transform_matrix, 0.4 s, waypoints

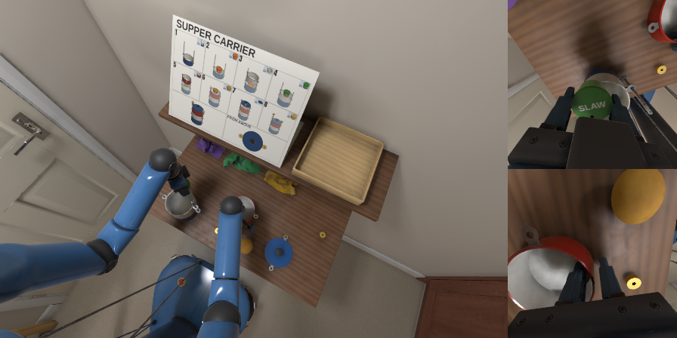R 446 -35 28, -1 0 -100, -100 -1 1, 25. L 450 187 158, 1 1 -100, -57 -82 -1, 58. Base. Camera 293 -184 1037, 36 17 -92, 47 -88 2
right matrix: 0.014 -1.000 -0.005 0.446 -1.000 -0.014 -0.002 -0.035 0.002 0.005 -1.000 0.028; gripper: 0.025
left matrix: 0.823 -0.567 0.007 0.450 -0.567 -0.823 0.007 0.187 0.002 -0.009 -1.000 0.158; gripper: 0.058
base: 0.000 0.000 0.000

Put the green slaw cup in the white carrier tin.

left matrix: 0.823 -0.568 0.003 0.401 -0.568 -0.823 0.006 0.180 -0.001 -0.007 -1.000 0.153; gripper: 0.054
